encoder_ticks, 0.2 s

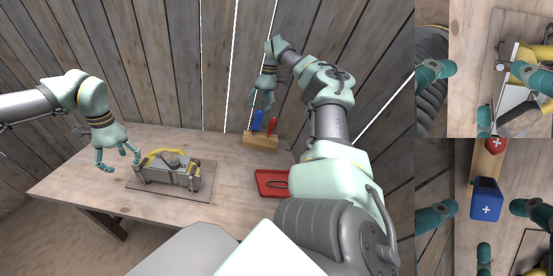R joints 126 66 -117 50 -131 131 6, 437 -658 257, 0 0 -100, -31 95 0, 63, tips 0 -40 147, 34 20 147, -34 20 147. L joints 109 5 -100 75 -104 106 25, 524 -28 204, -1 1 -100, 99 -17 -1, 67, tips 0 41 147, 36 -21 147, -36 -21 146. Torso joints 331. Base. Head -38 38. Camera 94 -56 558, 62 -48 -62, -61 -79 0
3486,2800,712,2615,560,3533,2112,63,0,-40,147,34,20,147,-34,20,147,3283,2107,910,2904,870,3254,2327,67,0,41,147,36,-21,147,-36,-21,146,331,0,0,2048,1616,2483

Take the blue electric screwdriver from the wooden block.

3464,2828,732,2658,569,3500,2147,63,0,-40,147,34,20,147,-34,20,147,3283,2107,910,2904,870,3254,2327,67,0,41,147,36,-21,147,-36,-21,147,331,0,0,2048,1616,2483
